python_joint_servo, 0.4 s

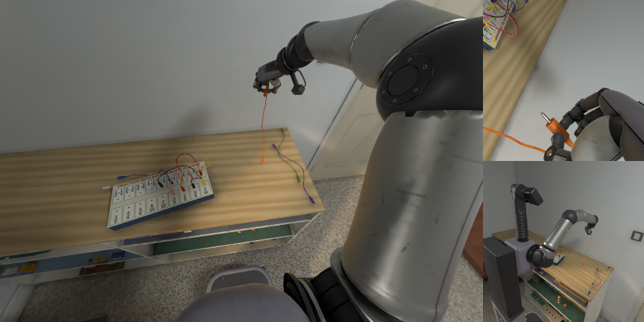R joints 150 9 -1 75 31 -45 -97, 622 -164 391, 38 -18 -91, 42 91 0, 1, tips 15 29 89, 16 47 91, 6 38 53, -8 36 47. Torso joints 789. Base. Head -8 52. Camera 125 -12 675, 61 -8 -79, -14 -99 0
arm.servo_j([2.612, 0.155, -0.018, 1.301, 0.534, -0.786, -1.695])
arm.gripper.move(0.001)
arm.move_thumb(0.015, 0.029, 0.089)
arm.move_index(0.016, 0.047, 0.091)
arm.move_middle(0.006, 0.038, 0.053)
arm.move_ring(-0.008, 0.036, 0.047)
torso.move(0.789)
base.move(0.000, 0.000, 0.000)
head.move(-0.140, 0.909)

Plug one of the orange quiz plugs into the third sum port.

arm.servo_j([2.613, 0.150, -0.017, 1.303, 0.534, -0.784, -1.691])
arm.gripper.move(0.000)
arm.move_thumb(0.017, 0.044, 0.081)
arm.move_index(0.020, 0.032, 0.080)
base.move(0.000, 0.005, 0.000)
